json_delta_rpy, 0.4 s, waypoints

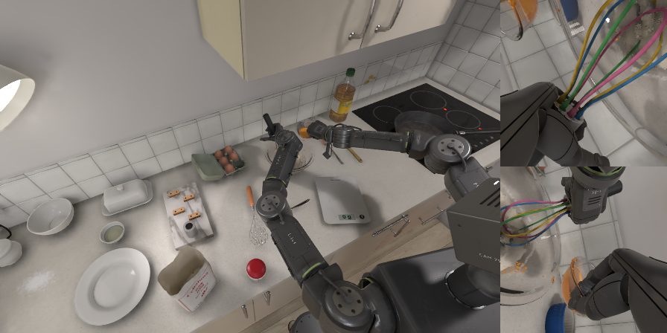R 736 -2 126, 55 -24 -80, 69 66 28, 0, tips 15 31 105, 17 43 106, 4 40 103, -10 41 102, -22 46 92. L 802 186 112, 61 68 -42, -71 70 11, 9, tips 13 -2 105, 16 -25 71, 5 -23 66, -7 -20 65, -15 -30 83. Base. Camera 10 398 836, 65 -11 -75, -20 -98 -4

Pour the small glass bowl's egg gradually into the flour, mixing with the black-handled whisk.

{"right": {"position": {"x": -0.9, "y": 1.6, "z": 1.3}, "rotation": {"roll": 0.0, "pitch": -0.1, "yaw": 0.0}, "thumb": {"thumb_x": 0.7, "thumb_y": 23.6, "thumb_z": -10.2}, "index": {"index_x": -1.3, "index_y": -15.4, "index_z": -6.0}, "middle": {"middle_x": -0.4, "middle_y": -1.6, "middle_z": -1.3}, "ring": {"ring_x": 0.3, "ring_y": -1.1, "ring_z": -1.0}, "little": {"little_x": -1.4, "little_y": -1.3, "little_z": -1.0}}, "left": {"position": {"x": -50.7, "y": -14.4, "z": -9.7}, "rotation": {"roll": -3.4, "pitch": 9.1, "yaw": -0.1}, "grip": 0.11, "thumb": {"thumb_x": -0.6, "thumb_y": -0.6, "thumb_z": 0.1}, "index": {"index_x": 0.1, "index_y": 0.4, "index_z": -2.0}, "middle": {"middle_x": 0.3, "middle_y": -0.3, "middle_z": -1.9}, "ring": {"ring_x": 0.0, "ring_y": 0.6, "ring_z": -2.7}, "little": {"little_x": 1.0, "little_y": 0.6, "little_z": -0.6}}, "base": {"forward": -0.1, "left": 0.2, "turn_left": 0.0}}
